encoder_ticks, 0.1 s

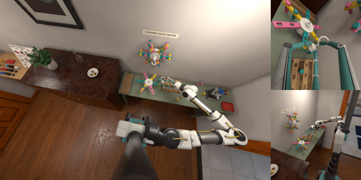R joints 93 83 -103 129 103 -25 42, 549 -190 991, 45 71 -54, 89 -32 32, 29, tips 0 -22 199, 17 10 199, -19 10 200. Torso joints 355. Base. Camera 61 1 1854, 35 8 -93, 21 -98 -1
3102,2988,879,3515,3224,1762,2529,29,0,-22,199,17,10,199,-19,10,200,355,0,0,2048

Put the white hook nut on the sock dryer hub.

3074,2945,777,3557,3117,2016,2553,15,0,-14,197,11,5,197,-10,4,197,354,0,0,2048
